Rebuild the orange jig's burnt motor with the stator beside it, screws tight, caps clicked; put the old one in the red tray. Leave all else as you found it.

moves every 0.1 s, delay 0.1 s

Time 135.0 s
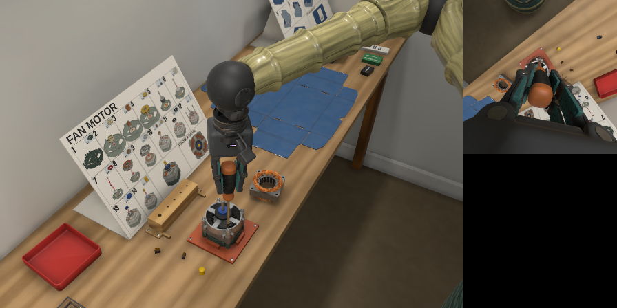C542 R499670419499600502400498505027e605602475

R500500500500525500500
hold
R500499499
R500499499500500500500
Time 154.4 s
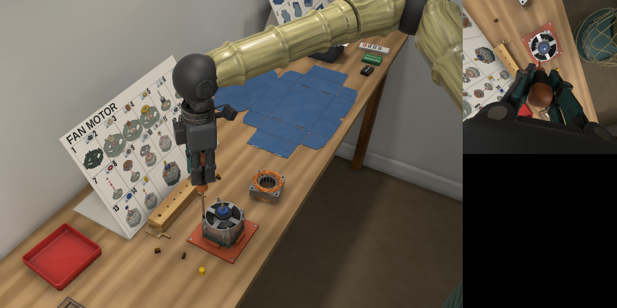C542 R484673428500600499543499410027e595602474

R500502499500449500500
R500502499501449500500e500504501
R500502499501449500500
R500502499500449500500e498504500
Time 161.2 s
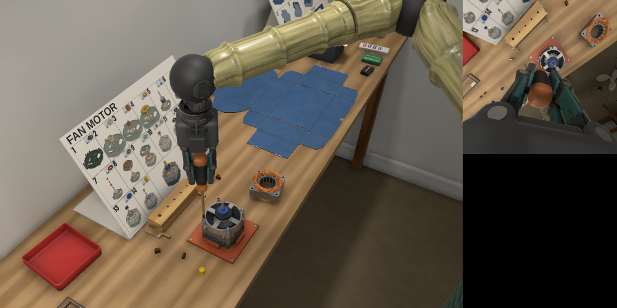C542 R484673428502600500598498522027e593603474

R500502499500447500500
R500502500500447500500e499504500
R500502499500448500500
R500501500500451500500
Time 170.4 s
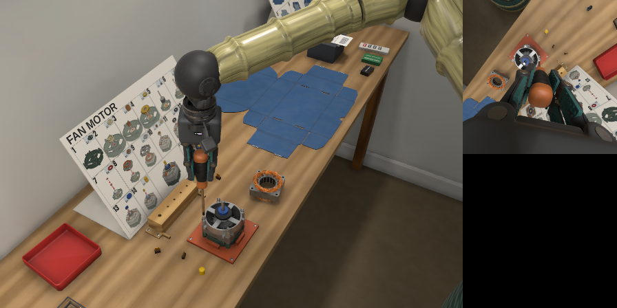C542 R484670428498600502403498522027e595593473

R500500500500517500500
hold
hold
R500500499
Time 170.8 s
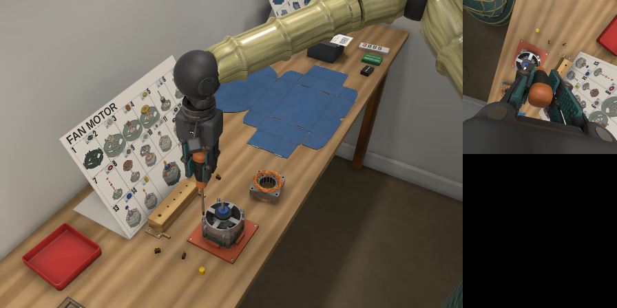C542 R484670428499600502407498537027e595593472

R500502499
R500505499
R500507499
R500506499500497500500
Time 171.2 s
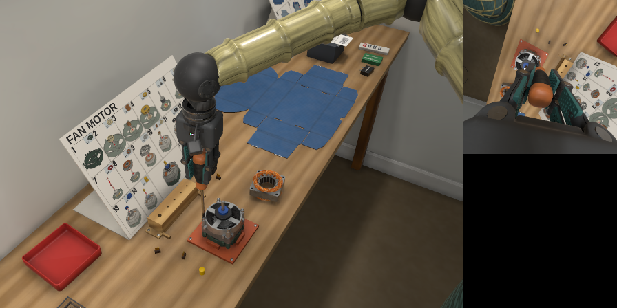C542 R484672428499600502407498537027e594594473

R500503499500479500500e502507502
R500502499500460500500
R500502500500451500500
R500502500500449500500e504506502
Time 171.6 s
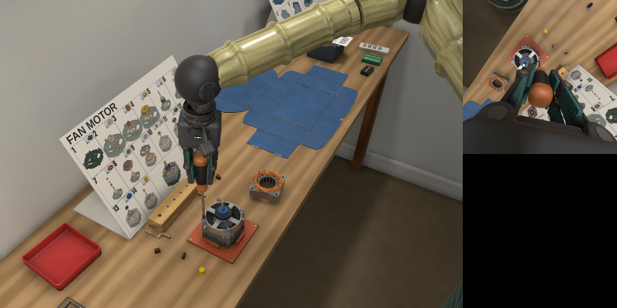C542 R484673428498600501401498488027e595595473

R500502500500449500500
R500502500500449500500e501506501
R500502500500449500500
R500502499500449500500e500506501
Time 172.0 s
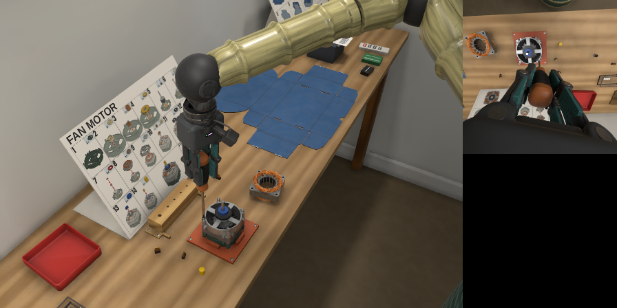C542 R484673428498600499436498423027e596597473

R499502499500449500500
R499502500500449500500e497506500
R499502500500449500500
R500502499500450500500e499506501
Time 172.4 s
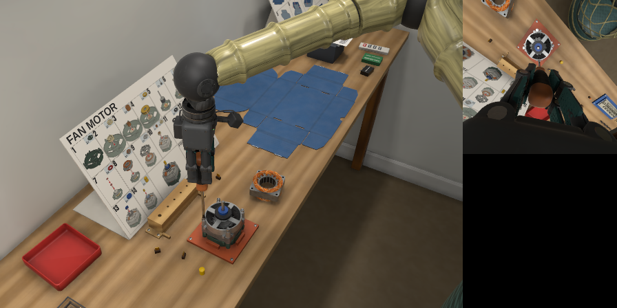C542 R484673428500600498507498400027e595598474

R500502499500450500500
R500502499500449500500e500505501
R500502499500449500500
R500502499500449500500e497505500
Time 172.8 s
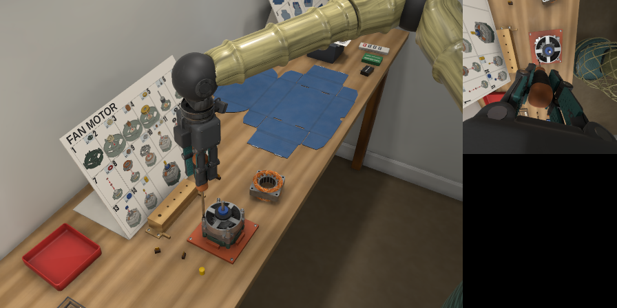C542 R484673428501600499574498432027e594600474

R500502500500449500500
R500502500500449500500e498504500
R500502499500449500500
R500502499500447500500e500505501
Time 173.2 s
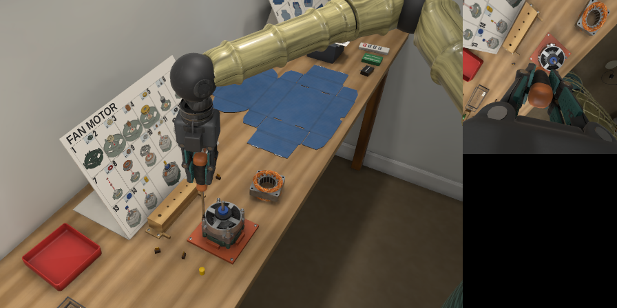C542 R484673428502600500600498502027e593601474

R500502499500447500500
R500502500500447500500e501505501
R500502500500447500500
R500502500500448500500e502504501
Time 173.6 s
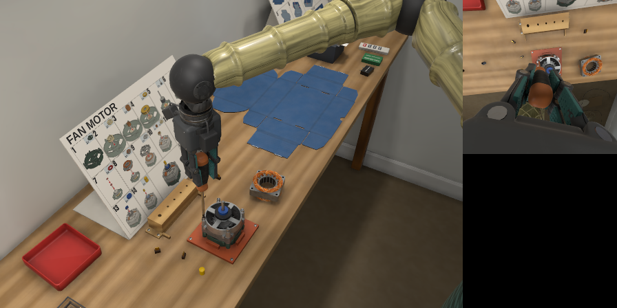C542 R484673428502600501569498573027e593602474

R500501500500451500500
R500496500500469500500
R500491499500490500500
R500491499500513500500e501498500
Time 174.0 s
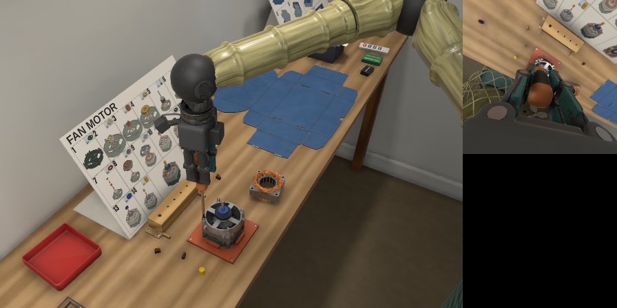C542 R484671428501600502529498596027e594601474

R499495499500531500500e499500500
R499499500500542500500e500498500
R500500500500549500500e501498500
R500499499500551500500
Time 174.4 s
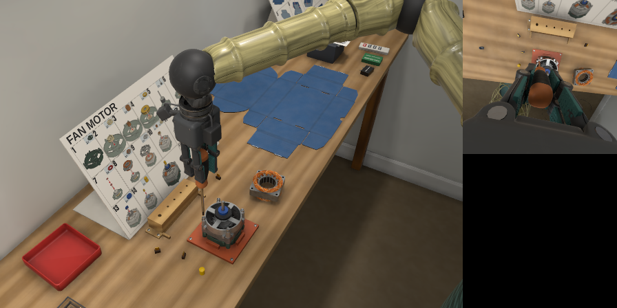C542 R484670428502600501578498563027e594601474

R500499499500551500500e501497500
R500499499500551500500
R500500500500552500500e501499500
R500500500500552500500
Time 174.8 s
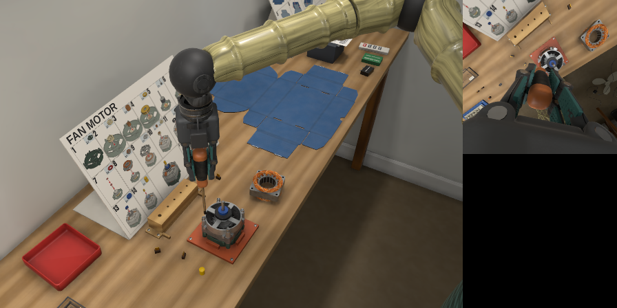C542 R484670428502600499600498490027e594600474

R500500500500551500500e502498500
R500499499500551500500
R500499499500551500500e503497500
R500499499500551500500
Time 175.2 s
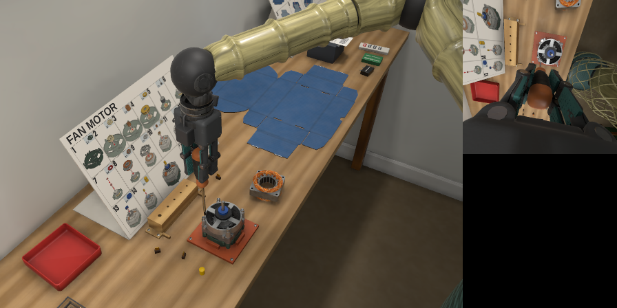C542 R484670428501600498564498423027e595598473

R500500500500551500500e502498500
R500499500500550500500
R500500499500550500500e502498500
R500499499500550501500
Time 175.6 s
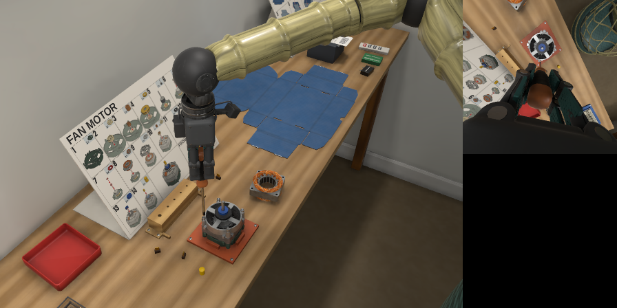C542 R484670428499600499493498400027e595597473

R500500499500550500500e502497500
R500499499499549500500
R500500499500549500500e499496499
R500499500500549500500
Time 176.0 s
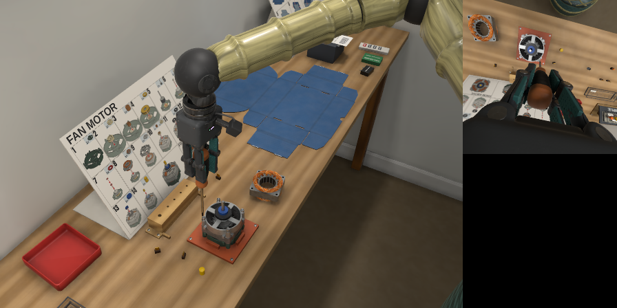C542 R484670428498600499427498432027e596595473

R500499499500549500500e499496499
R500499499500549500500
R500500499500549500500e498497499
R500499499500550501500
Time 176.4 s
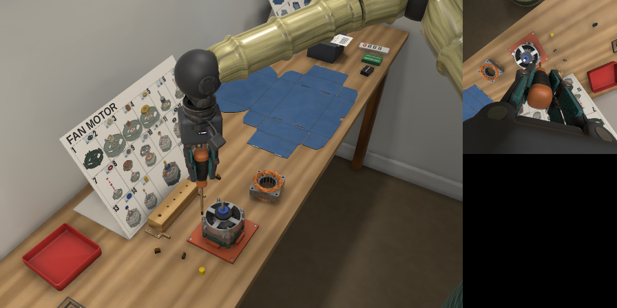C542 R484670428498600501400498499027e595593472

R500500499500540501500
R500499499500520500500e499500500
R500499499500506500500
R500500500500501500500
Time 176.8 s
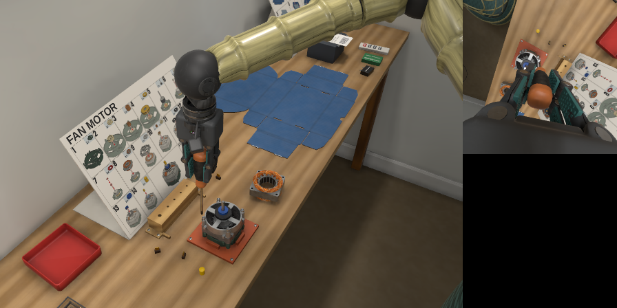C542 R484670428498600502407498536027e595592472

hold
R500501499
R499504499500500499500
R499506500
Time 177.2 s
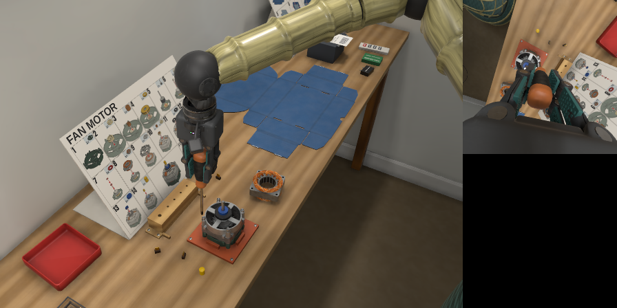C542 R484671428499600502407498536027e594593472

R499507500
R500505499500490500500
R501504499500471500500e501504501
R500504500500455500500e503507502
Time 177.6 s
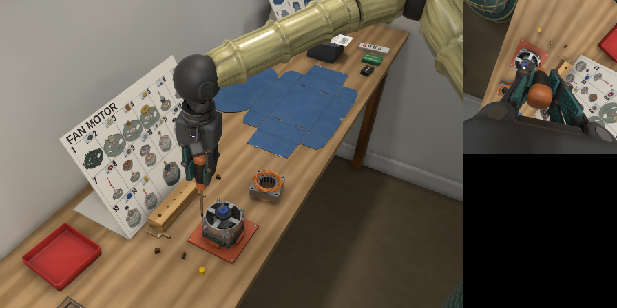C542 R484673428499600502402498517027e594593472

R500504500500449500500e504507502
R500504500499450500500e502506501
R501503499499450499500e503507502
R501501500500450499500
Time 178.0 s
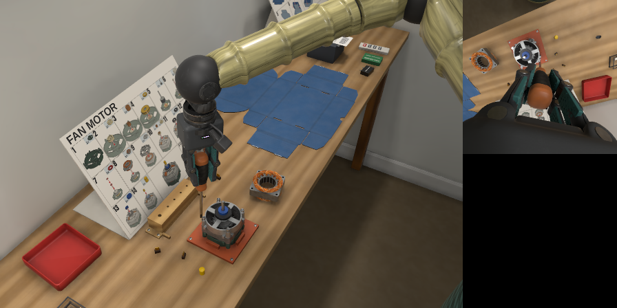C542 R484674428498600500417498445027e595596473

R501500500500449499500e500504501
R500499500500449499500
R500499499501449499500e497503500
R500500499501450499500
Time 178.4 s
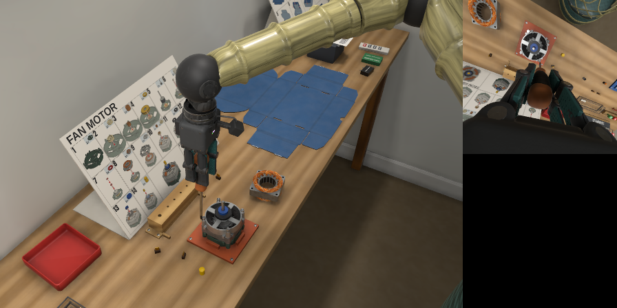C542 R484674428498600498479498402027e596597473

R500500500501450499500e496504500
R500499500501450499500
R500499500501450500500e497504500
R500500500501450500500
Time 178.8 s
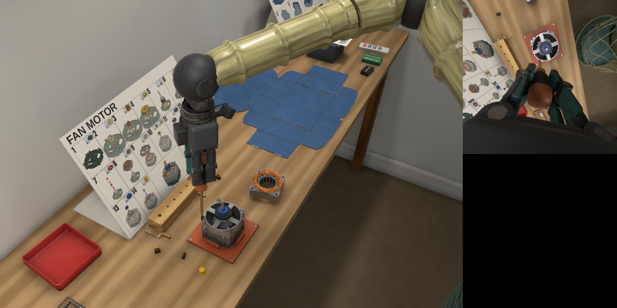C542 R484674428499600498552498414027e595599474

R500500500501450499500e496504500
R500497500501458499500
R500492499501477499500
R500488499501493499500
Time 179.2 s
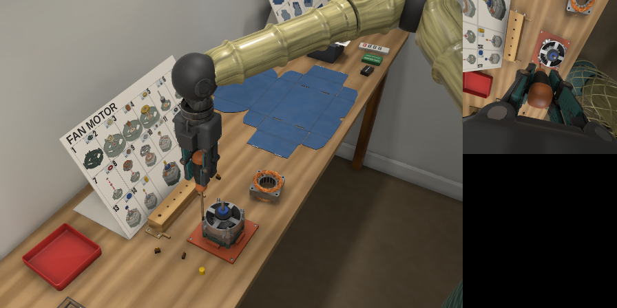C542 R484672429501600498590498457027e594599474

R500489499
R500493499
hold
R500499500
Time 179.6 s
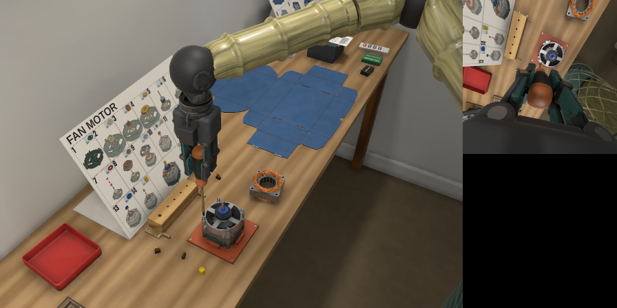C542 R484669429501600498590498457027e594598473

hold
hold
R500492499500505500500
R500486499500511500500e502497500
R500489499500524500500e502498500
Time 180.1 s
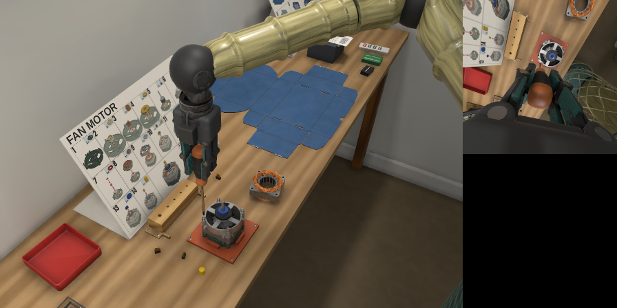C542 R484667429501600498588498453027e595597473

R500497499500536499500e501498500
R500501500500544499500
R500501500500548499500e500495499
R500501499500550499500
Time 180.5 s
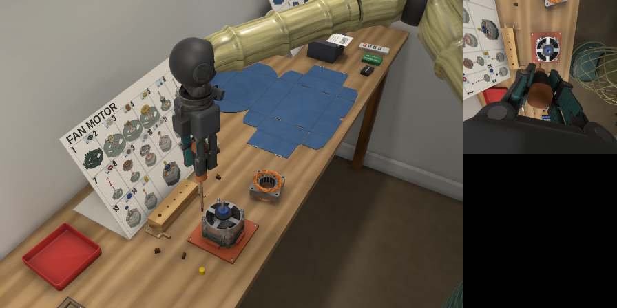C542 R484666429501600498549498413027e595595473

R500500498500550499500e500496499
R500500499500551499500
R500501499500551499500e502497500
R500500499500550499500
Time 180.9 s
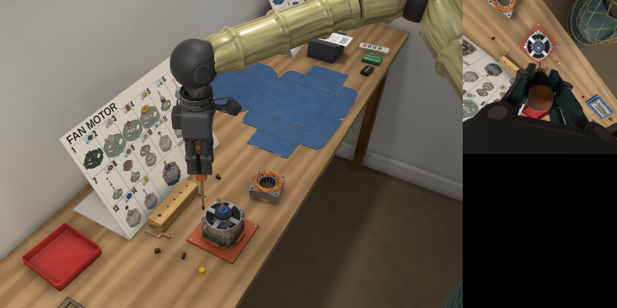C542 R484666429501600497476497403027e595593473

R500501499500550499500e499497499
R500501499500550499500
R500501499500551499500e500496499
R500500499500551499500
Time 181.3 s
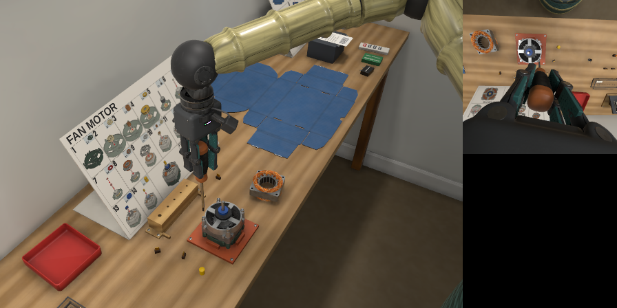C542 R484667428500600497415499447027e595591472

R501501499499549499500e501496499
R500500499499545499500
R500501499500540499500e499497499
R500506499500527499500
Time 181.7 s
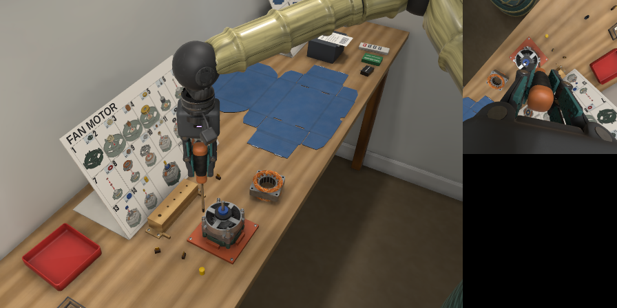C542 R484668428500600497401500515027e595589472

R500512499500514499500
R500509500500505500500
hold
hold
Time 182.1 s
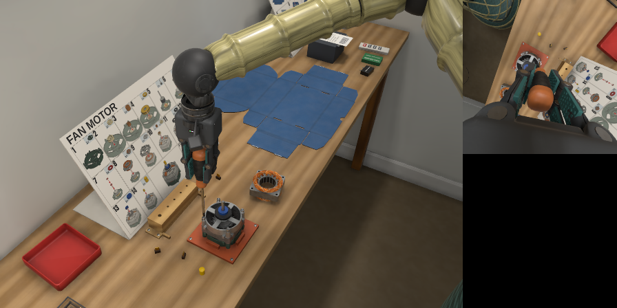C542 R484671428500600497406501534027e595590472

R500499499500500500500
hold
R499501499502500500500
R500502499504500501500
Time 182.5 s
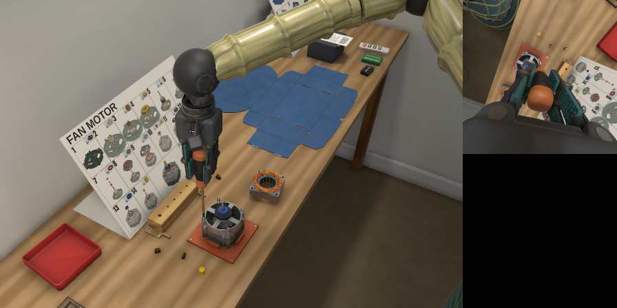C542 R484671428500600497406501534027e594590472

hold
R500500499
R500502500
R500505500
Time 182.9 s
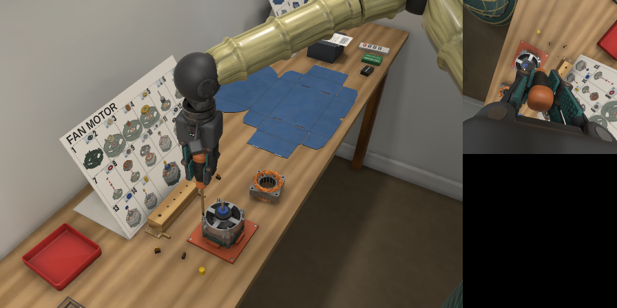C542 R484672428499600500406499534027e594589472

R500506499
R499505499500497500500
R499503499500479500500e499506501
R500502499500460500500
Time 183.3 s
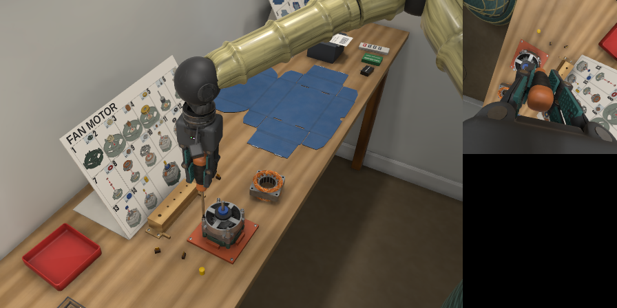C542 R484674428499600500404499528027e593591472

R500502500500451500500e502508502
R500502500500450500500
R500502500500449500500e501507502
R500502499500449500500
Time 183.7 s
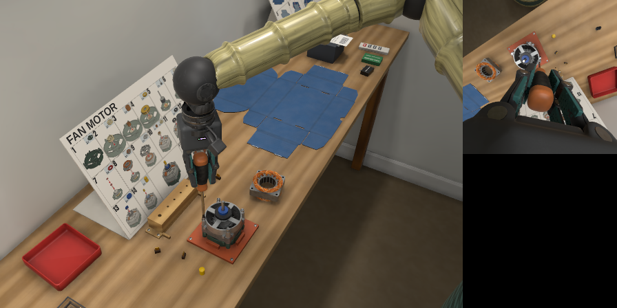C542 R484674428500600500409499458027e594593472

R500502500500449500500e500506501
R500502500500449500500
R500502499499449500500e499507501
R499502499500449500500
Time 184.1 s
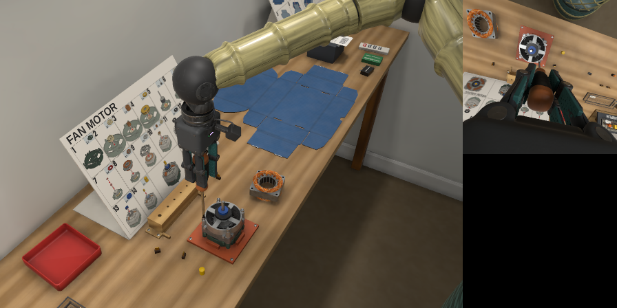C542 R484674428500600499464499407027e594595473

R500502499500449500500e499506501
R500502499500449500500
R500502499499449500500e500506501
R500502500499449500500
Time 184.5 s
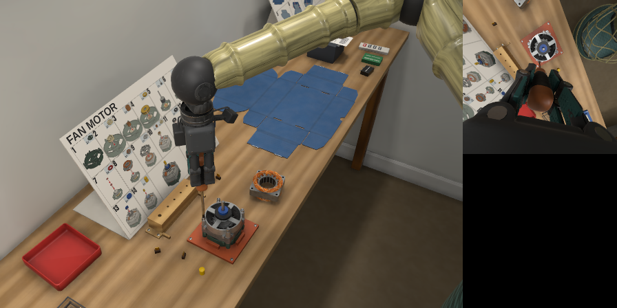C542 R484674428501600500538499408027e593596473

R500502499500449500500e500506501
R500502499500448500500
R500502499500448500500e500505501
R500502500499449500500
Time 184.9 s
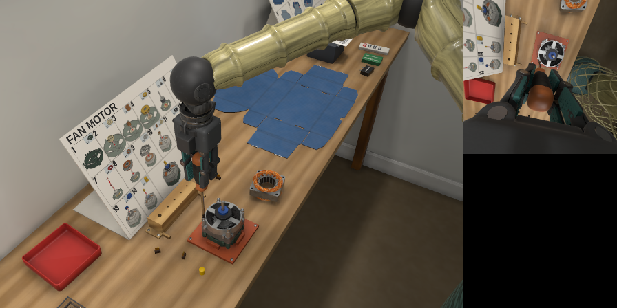C542 R484674428502600500592499460027e593598473

R500502500499450500500e501505501
R500502499500449500500
R501502499500449500500e501505501
R501502499500449500500
